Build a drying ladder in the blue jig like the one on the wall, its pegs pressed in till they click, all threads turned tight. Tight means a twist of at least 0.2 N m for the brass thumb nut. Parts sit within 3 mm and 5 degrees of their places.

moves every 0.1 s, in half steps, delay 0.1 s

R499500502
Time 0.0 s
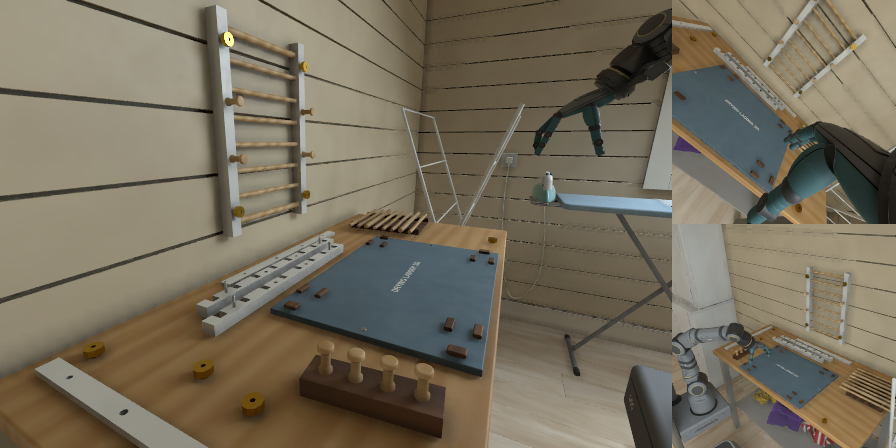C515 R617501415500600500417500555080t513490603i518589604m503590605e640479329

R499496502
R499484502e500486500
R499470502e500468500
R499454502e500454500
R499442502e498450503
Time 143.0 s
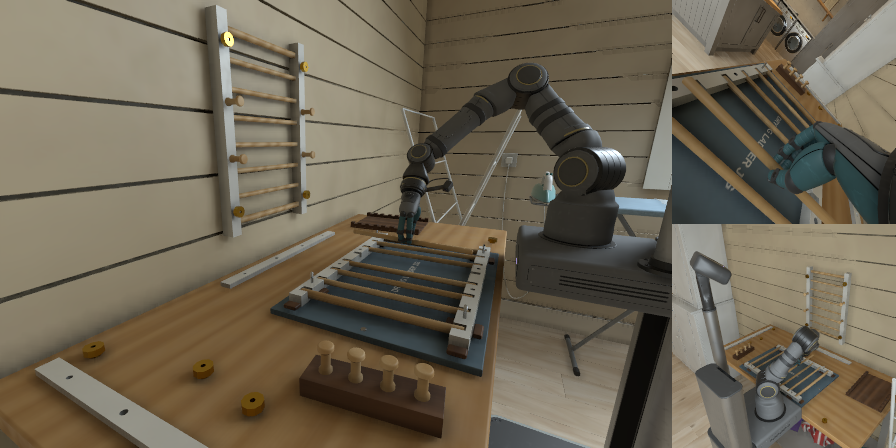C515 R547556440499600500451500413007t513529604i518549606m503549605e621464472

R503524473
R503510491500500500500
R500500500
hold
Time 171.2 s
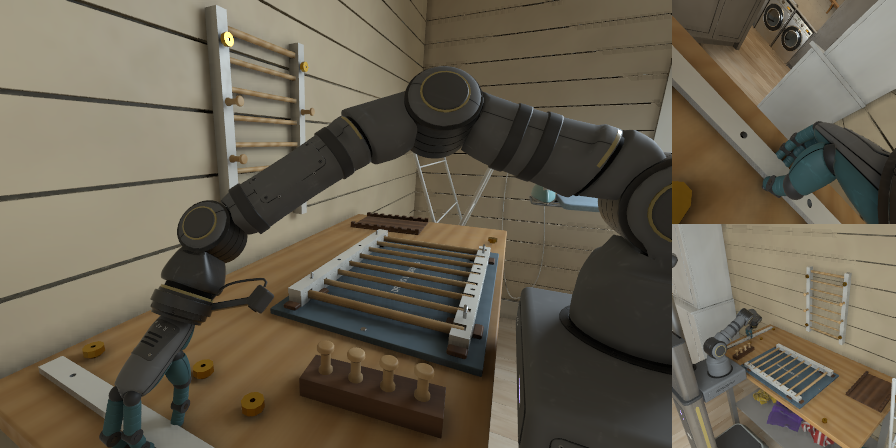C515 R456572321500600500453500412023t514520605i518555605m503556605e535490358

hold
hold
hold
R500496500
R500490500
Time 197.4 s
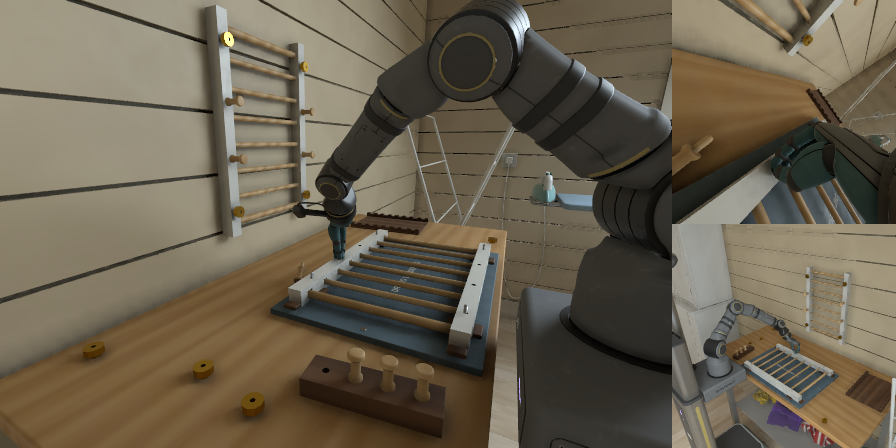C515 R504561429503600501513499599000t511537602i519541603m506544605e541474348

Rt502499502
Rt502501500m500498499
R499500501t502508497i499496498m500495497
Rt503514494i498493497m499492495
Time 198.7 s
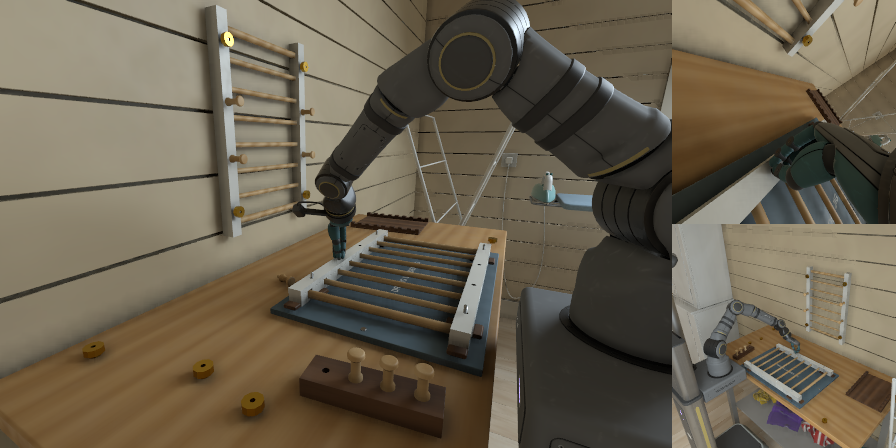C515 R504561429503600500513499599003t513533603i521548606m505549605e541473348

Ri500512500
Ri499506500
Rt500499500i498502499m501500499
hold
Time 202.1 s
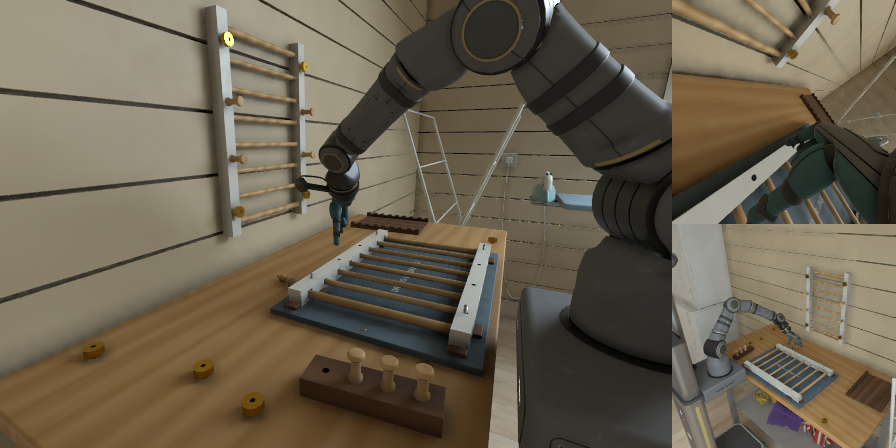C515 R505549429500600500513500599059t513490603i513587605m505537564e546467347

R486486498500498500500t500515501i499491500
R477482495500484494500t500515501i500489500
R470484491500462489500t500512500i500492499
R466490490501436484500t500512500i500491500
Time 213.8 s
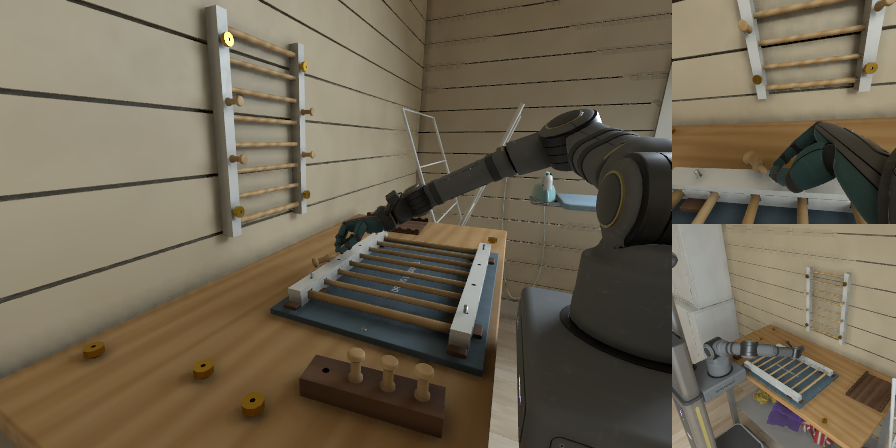C515 R506558430448563442425499566000t513533603i514543604m506537554e607497398

Rt500501501i500500501
Ri500499501
Rt500503501
Rt499504500i500497500
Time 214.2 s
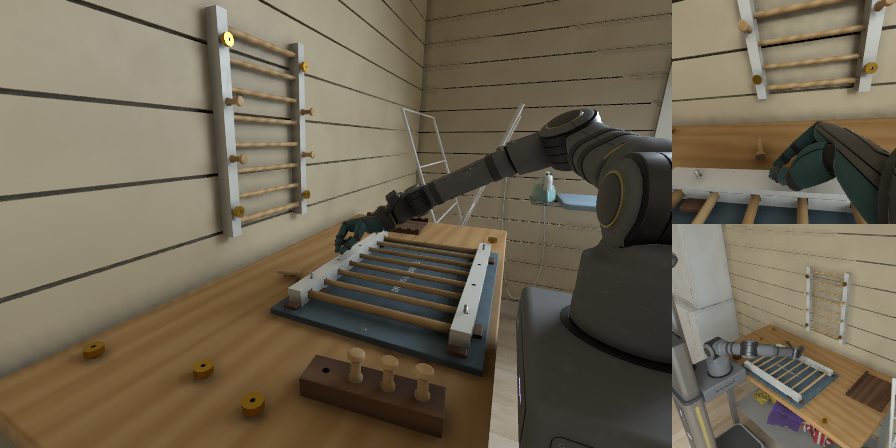C515 R506558430448563442425499566000t513533604i514544605m506537562e607497398

Rt500502499
Rt500507497i501492497m500500498
Rt500505498i501494498m500500497
hold
Rt501505499m500500497
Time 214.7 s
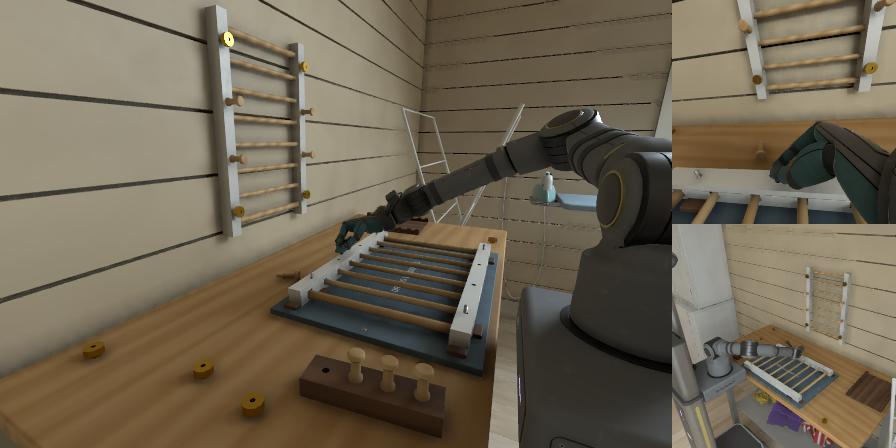C515 R506558430448563442425499566000t512534604i514543605m506537560e607497398

hold
Rt501504499m500500498
Rt500502499i501499500m500499500
Rt500491502i500512503m499499511
Rt500476503i501529503m498509532
Rt501467501i503539499m499534544
Rt501467498i504535497m500553535
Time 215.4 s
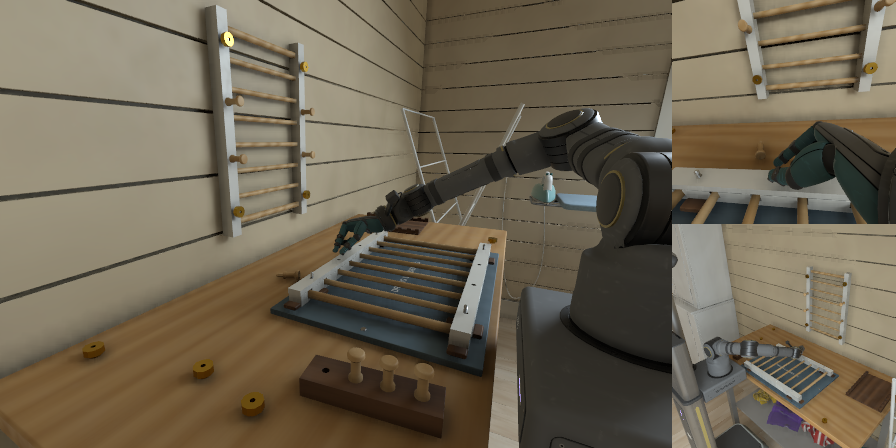C515 R506558430448563442425499566006t512526606i514554608m505535571e607497398

Rt500474496i505521496
Ri504511497m502522503
Ri502506498m501509499
Rt500501500i501503499m501502499
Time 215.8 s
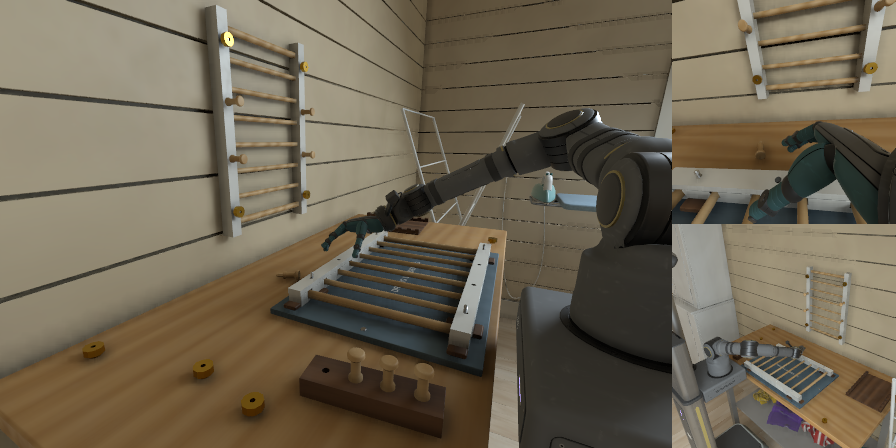C515 R506558430448563442425499566080t513492604i519584606m505586606e607497398

R500492492t500509501i500496500m500495499
R501480476t500514501i500490500m500489500
R501472443504488496500t500513500m500488500
R500472409511470491500t500511500m500488500
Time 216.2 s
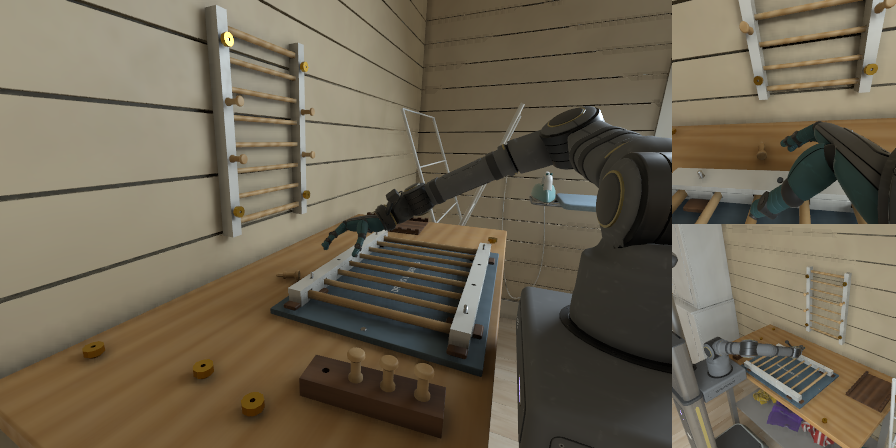C515 R506557429448563442425499566070t513498605i520580607m505583605e607496398

R497478384521446487500t500512500i501494499m500488500
R495484371532424484500t500512500i500490500m500488500
R493488367539408485500t500506500i500489500m500489500
R496494364544402489500t500504500i500490500m500495500
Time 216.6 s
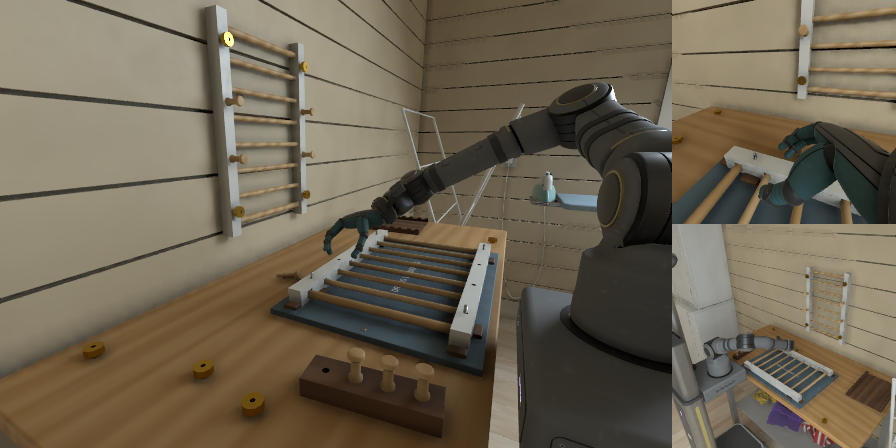C515 R506553410470573439409498542044t513513605i520571606m505568605e606486395

R499496364544402495500t500503500i500495500m500496500
R500496363545402502500t500501500i500499500m500499500
R502496361543402510500t500506499i500497499m500496499
R503498360540404516500t500501500i500498500m500499500
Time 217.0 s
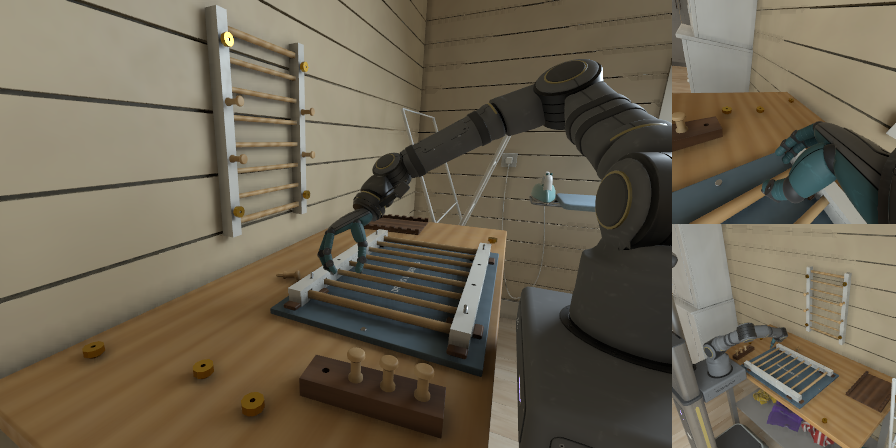C515 R507552385508589456402499481032t513517605i520562606m505561605e596478392

R505498361536404523500i500499500
R506500363533404529500
R508502367528412529500m500501500
R508506370521424528500e462502497
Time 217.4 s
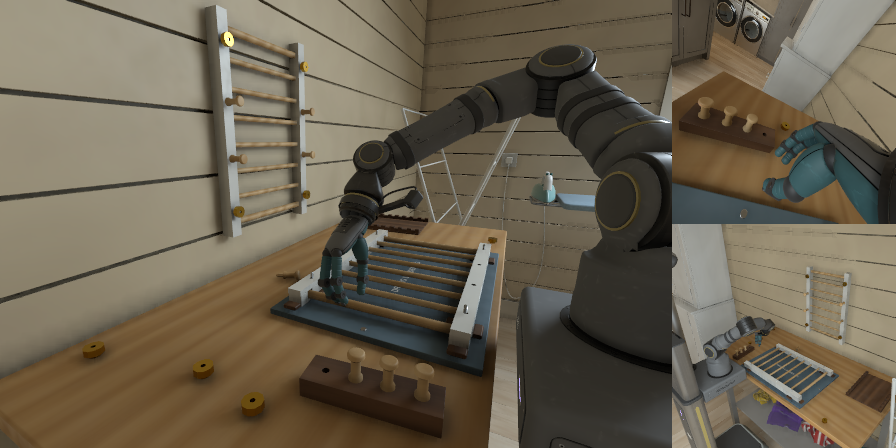C515 R508553357511599491437500422029t513518605i520561605m505560605e587474389

R507512388510448521500e463504498
R505518416505472513500e469504498
R503516453e479500496
R501508479e489500497
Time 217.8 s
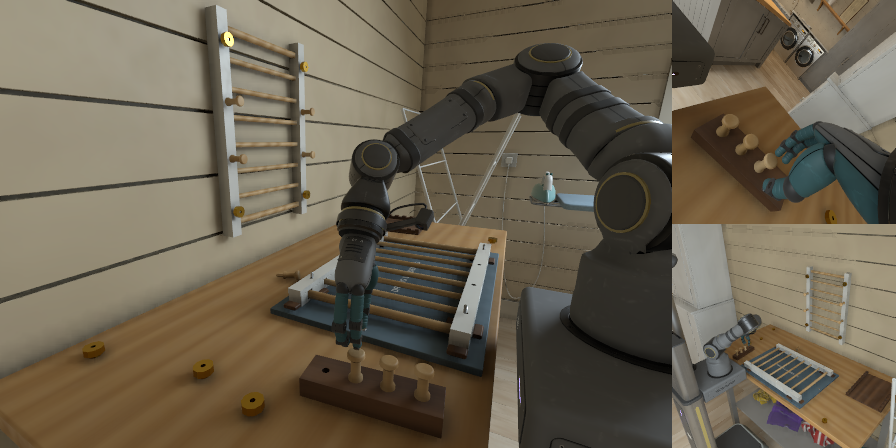C515 R509555339500600500463501407030t513518605i520561605m505561605e582474388

hold
R500500500
hold
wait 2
R499510504
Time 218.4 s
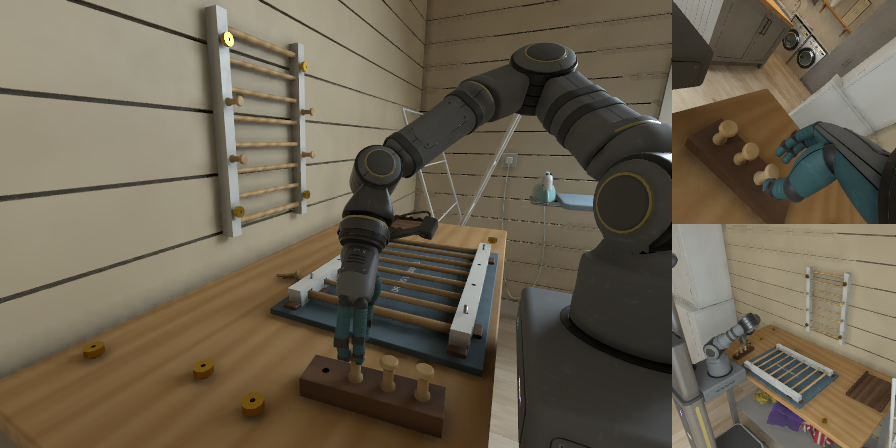C515 R509556336500600500464500407030t513518605i520561605m505561605e581474388

R499522504
R497530503
R499530501
R499524501
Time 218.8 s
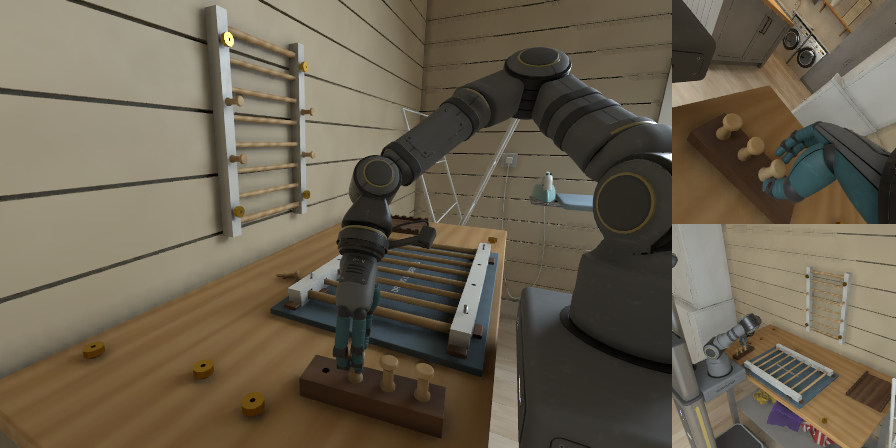C515 R509560337500600500464500407030t513518605i520561605m505561605e579476389

R500518500
R500508500
hold
hold
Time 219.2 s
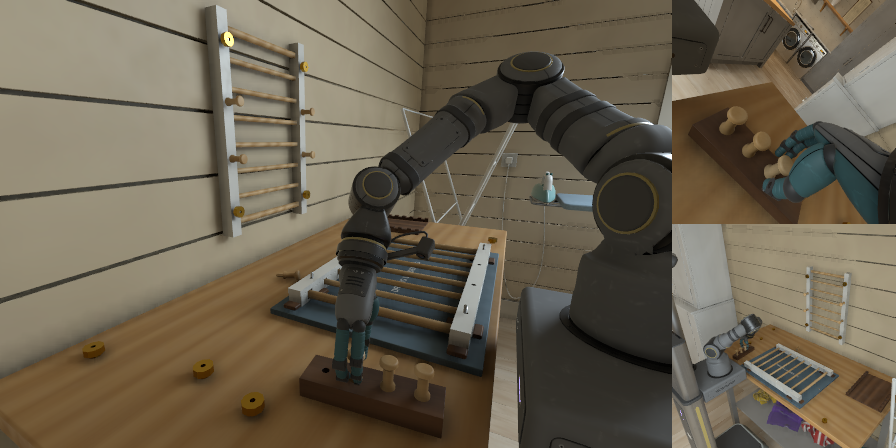C515 R509563337500600500464500407030t513518605i520561605m505561605e578477389

Rt500503500i500497500m500497500
Rt500506500i500495500m500495500
Ri500495500
Rt500505500i500494500m500495500
Rt500504500i500494500m500495500
Rt500505500i500494500m500495500
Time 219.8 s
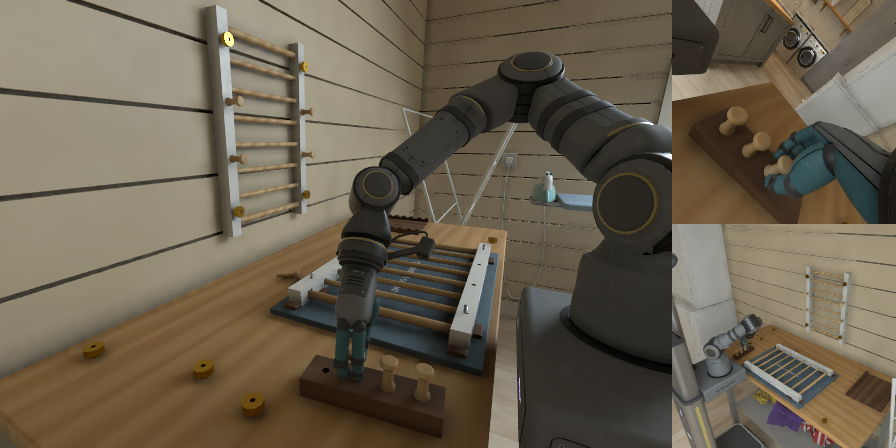C515 R509563337500600500464500407019t513524605i520555606m505556605e578477389

Rt500505500i500494500m500495500
Rt500505500i500494500m500495500
Rt500505500i500494500m500495500
Rt499500500i500493500m500500499
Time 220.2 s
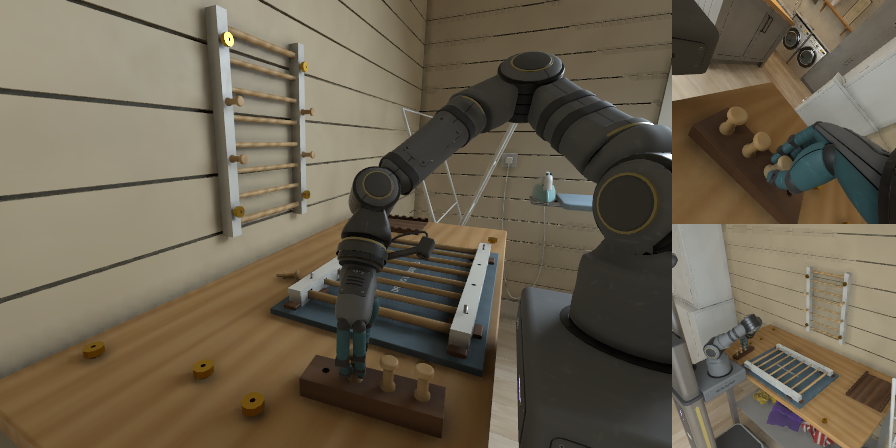C515 R509563337500600500464500407008t513529605i520548606m505550605e578477389

Rt500505498i499498499m500498499
Rt501509497i499497498m500497498
Rt501508497i499500499m500497499
Rt501508498i499498499m500496499
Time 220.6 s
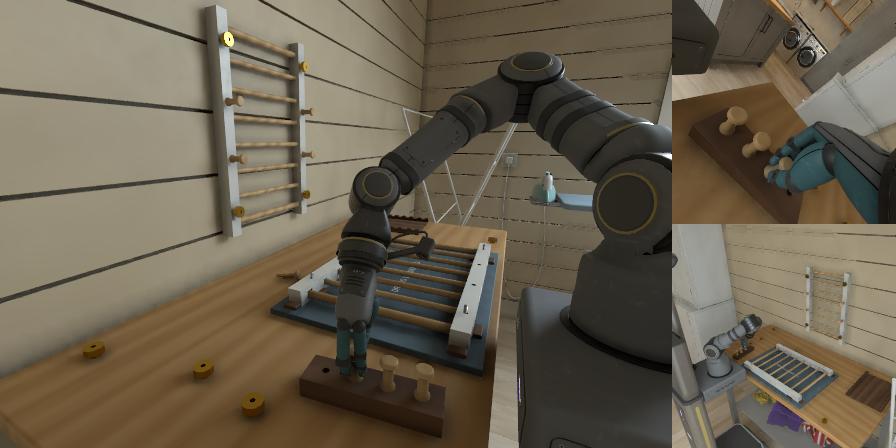C515 R509563337500600500464500407005t513529605i520545606m506549605e578477389

Rt501507498
hold
hold
R500494503
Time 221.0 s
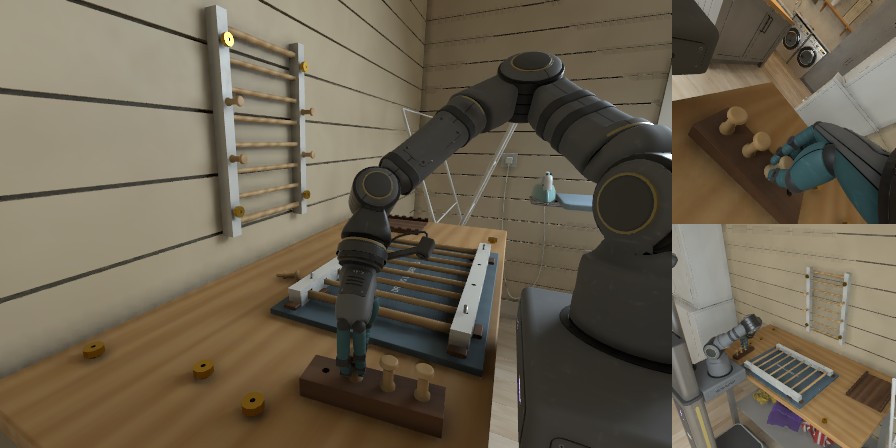C515 R509563337500600500464500407005t513530604i520546605m506549606e578477389

R500486503
R499464501
R500446506
R498432537500502500500
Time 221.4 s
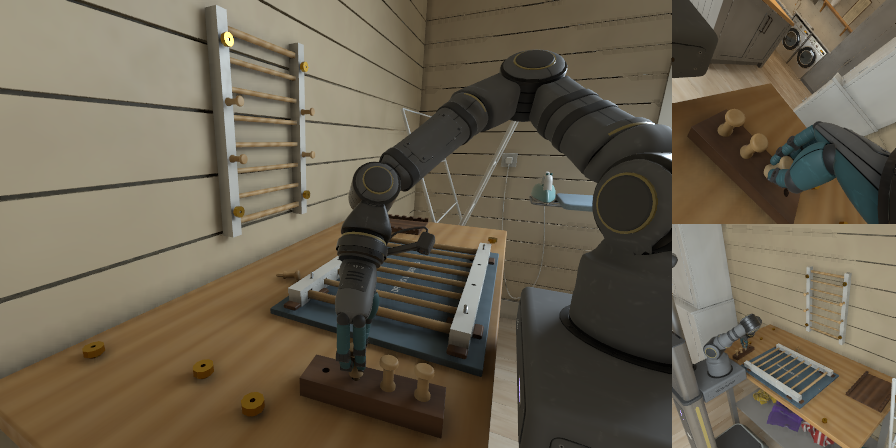C515 R509560337500600500464500407005t513530604i520546605m506549606e579476389

R496436574500506500500
R495456611497512500500t500507498i500497499m499495498
R494480632497518500500t500508498i500496499
R494496643500522500500t500509497m499494497
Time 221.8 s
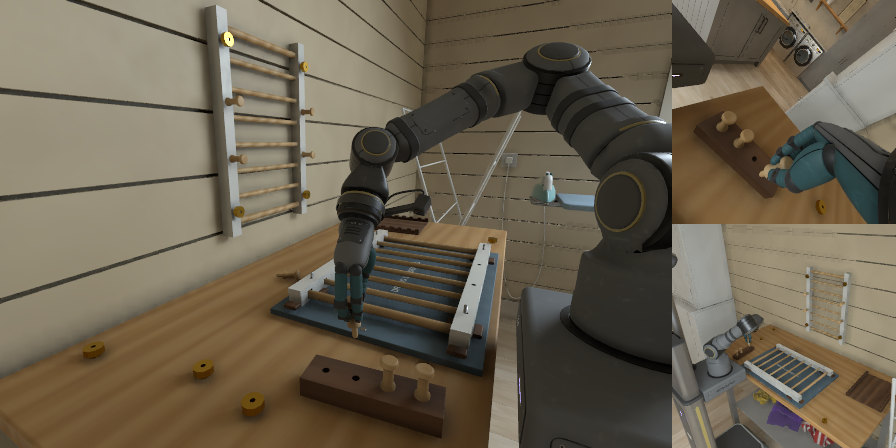C515 R508549348500600500461500408005t513530604i520546605m506549606e587474389

R493500645501524499500
R493502645501524499500i499497499
R493502645500524500500
R493500645500524500500
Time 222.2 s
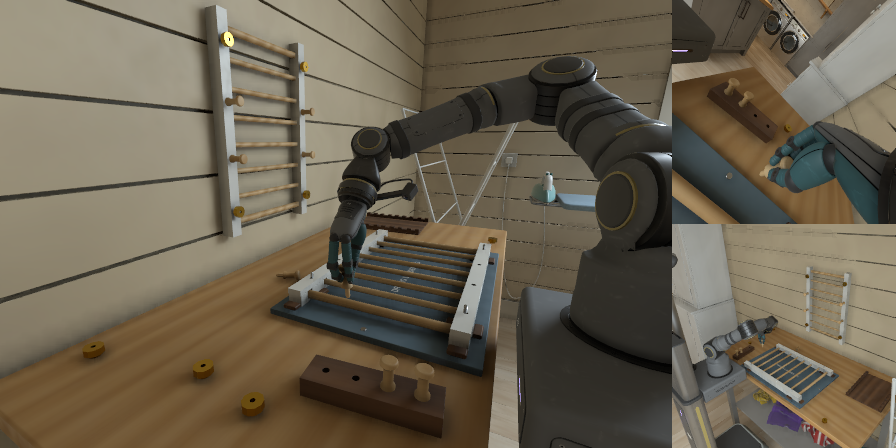C515 R507549378500600499446499416003t513531604i520545605m505549605e593480393

R491500643503524500500
R491500643503524500500
R491500643503524500500
R491502643500522500500
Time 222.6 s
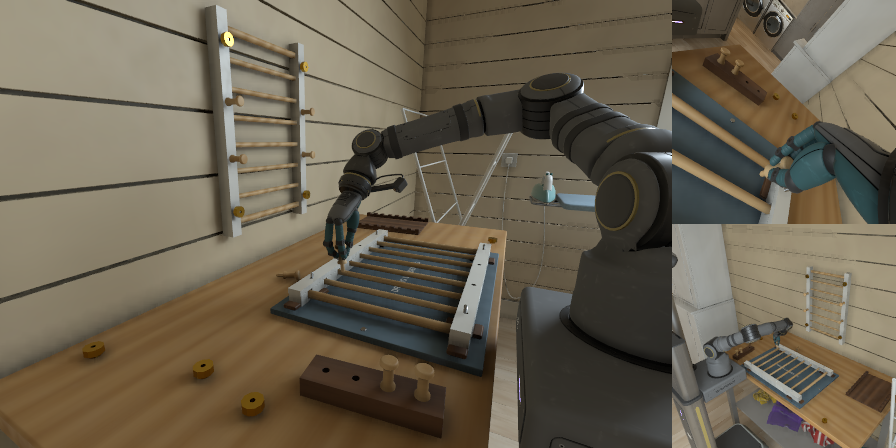C515 R506549401500600500435500424003t513531604i520545605m505549605e591484395

R493504636501518499500
R493516603
R495524564503506500500
R497520527
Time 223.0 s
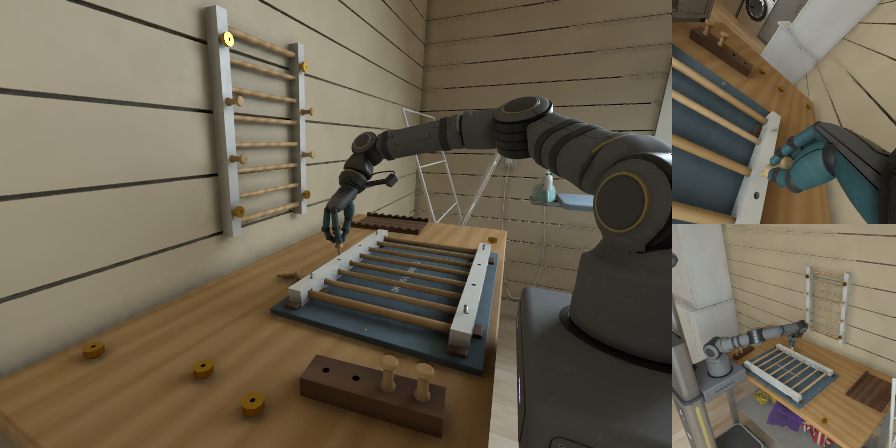C515 R505550426501600499427500432003t513531604i520545605m505549605e582493398

hold
hold
hold
hold
hold
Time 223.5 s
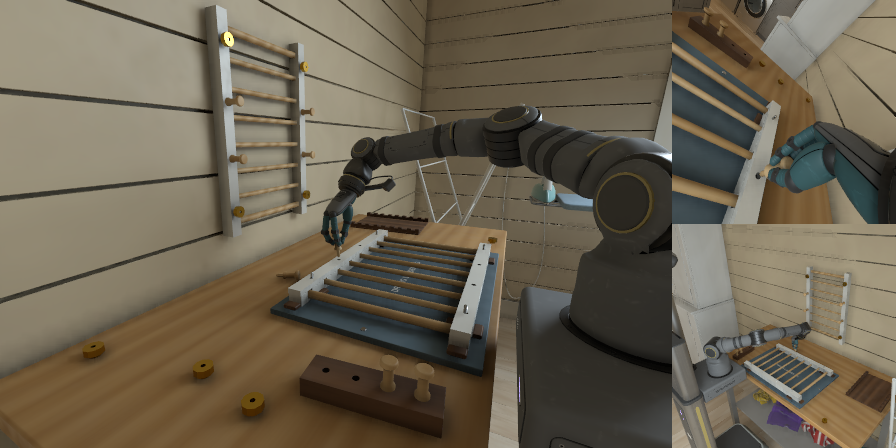C515 R504553429500600500426500433003t513531604i520545605m505549605e580496399

hold
R501500499502500504500
R506504497507500513500
R508506497510500515500
R507508496
R501508499503500506500e516506504
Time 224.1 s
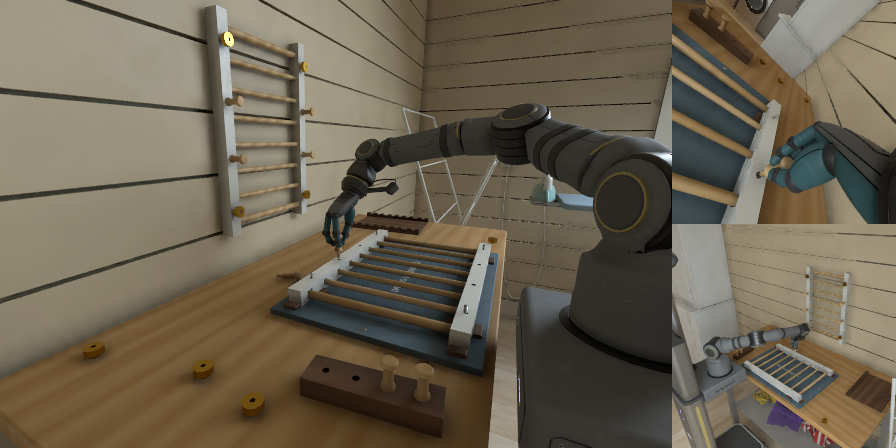C515 R505553429495600504426499433003t513531604i520545605m505549605e585494399

R499510499t499508498e507510504
R500508500
R500506500
R500506500
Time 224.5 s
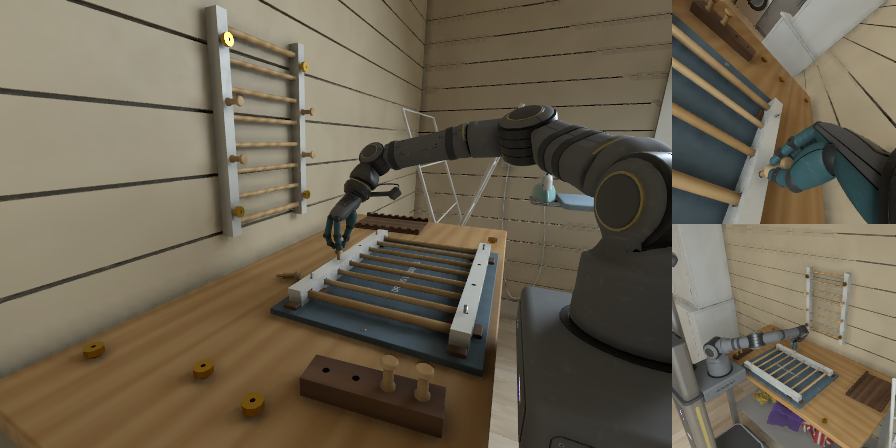C515 R505555429492600505426498433003t513531605i520545605m505549605e587495400

hold
hold
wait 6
R501500501
R501502501
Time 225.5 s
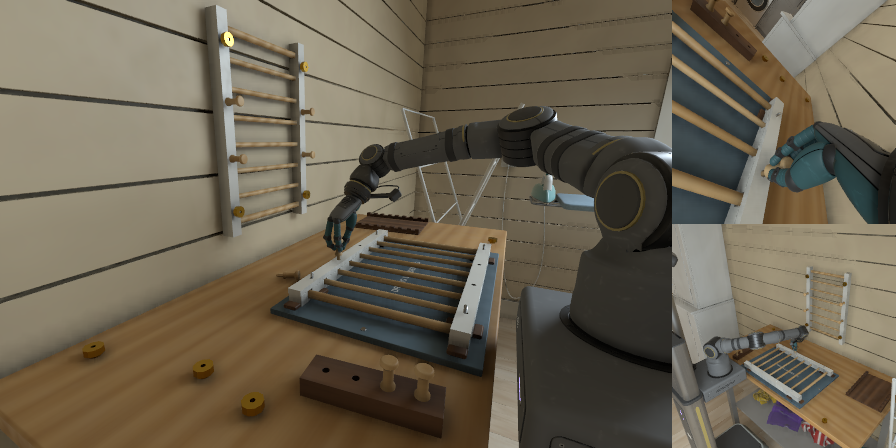C515 R505556429492600505426498433003t513531605i520545605m505549605e587496400

R501504501
R500506500
R500508500
R500500500
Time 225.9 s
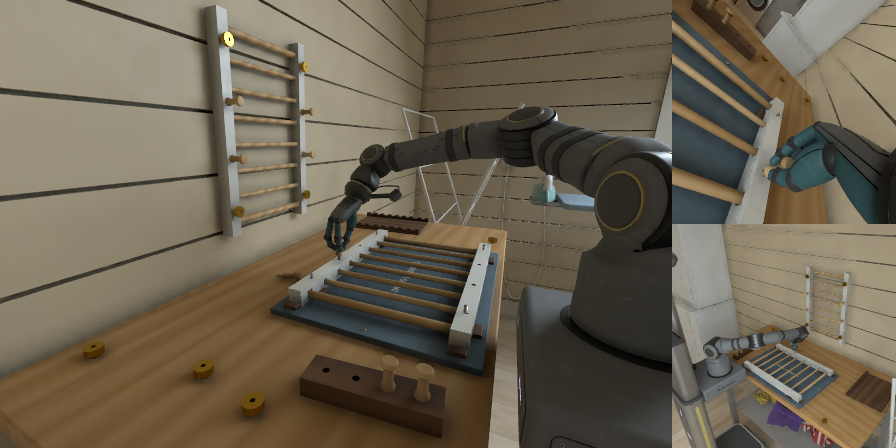C515 R506556429492600505426498433003t513531605i520544605m505549605e587496400

hold
hold
hold
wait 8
R497500500
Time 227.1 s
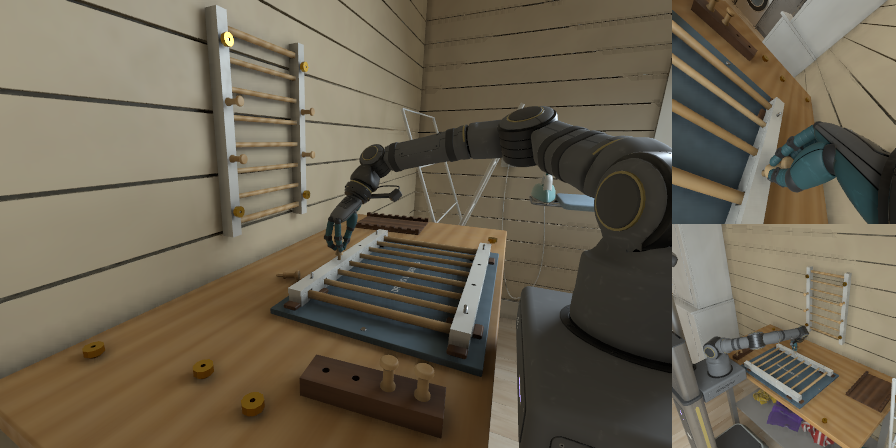C515 R506556429492600505426498433003t513531605i520544605m505549605e587496400

R497502500
hold
hold
R499502499
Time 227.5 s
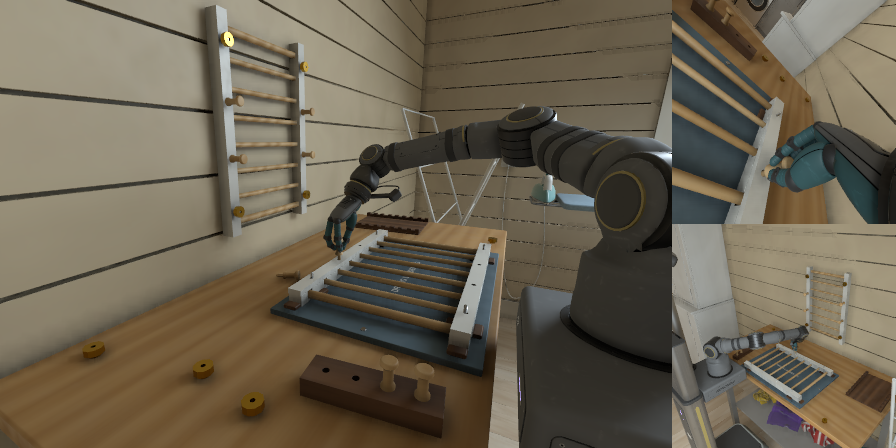C515 R505556429492600505426498433003t513531605i520544605m505549605e587496400

hold
hold
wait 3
R499504501
hold
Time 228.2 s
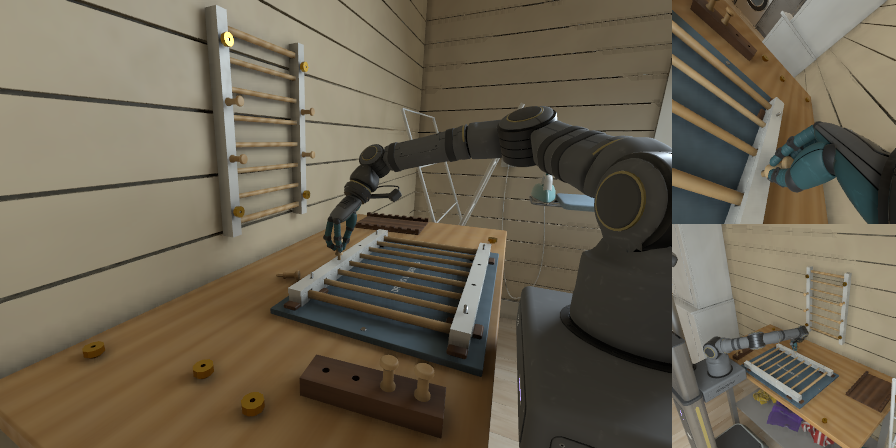C515 R505556429492600505426498433003t513531605i520544605m505549605e587496400

hold
R500498500
R499498499
R499496499
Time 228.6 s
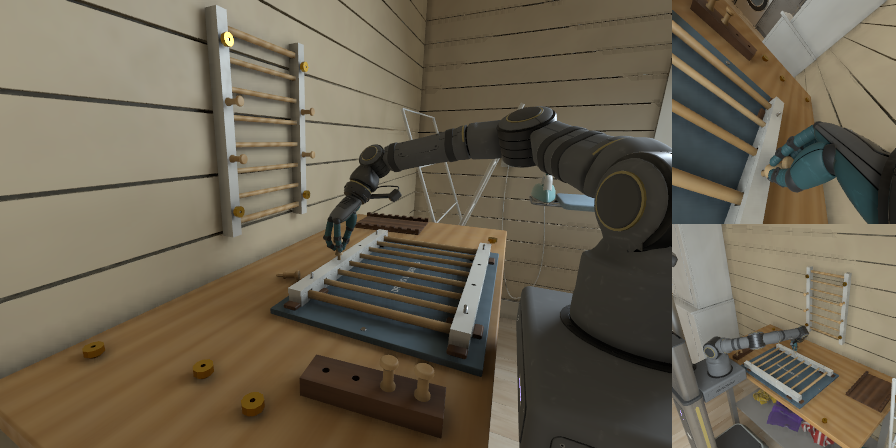C515 R505556429492600505426498433003t513531605i520544605m505549605e587496400

hold
R500496500
hold
hold
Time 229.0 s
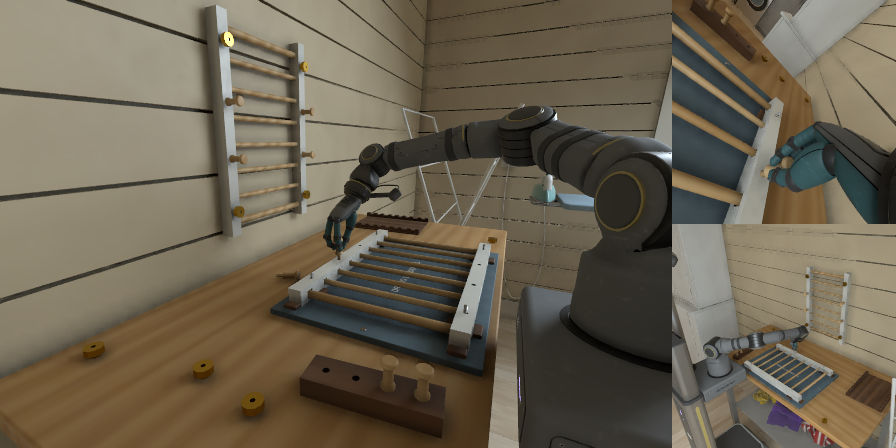C515 R505555429492600505426498433003t513531605i520544605m505549605e587495400

hold
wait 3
R500502500502500504500
R503504497506500511500
R504506498507500513500
